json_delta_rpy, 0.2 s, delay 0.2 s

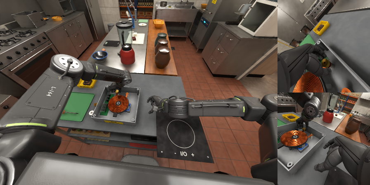R 403 -25 153, -6 43 -90, 99 16 1, 40, tips 12 3 105, 13 75 105, 5 36 62, -8 34 56, -17 33 50. L 570 224 61, 0 0 -100, -14 -99 0, 37, tips 13 -14 104, 20 -64 105, 5 -63 105, -9 -34 55, -18 -32 50. Base. Head 6 52. Camera 130 7 624, 62 6 -78, 10 -99 0

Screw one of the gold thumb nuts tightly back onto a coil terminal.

{"right": {"grip": 0.49}, "left": {"grip": 0.26, "thumb": {"thumb_x": 0.1, "thumb_y": 0.6, "thumb_z": -1.0}, "index": {"index_x": 0.0, "index_y": -3.8, "index_z": -1.0}, "middle": {"middle_x": 0.0, "middle_y": -3.4, "middle_z": -1.0}}}
